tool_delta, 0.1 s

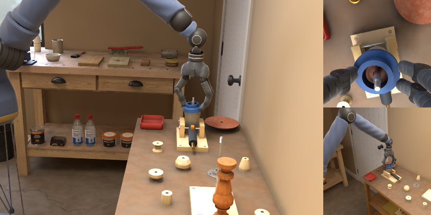R 145 491 1509, 0 100 0, 96 0 -29, 57, tips 0 -38 176, 15 41 178, -15 41 178. Base. Camera 1504, 1 32 95, 100 -4 0

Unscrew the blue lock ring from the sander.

R500499501500500501485t500511498i500490499m500490499 B500500500
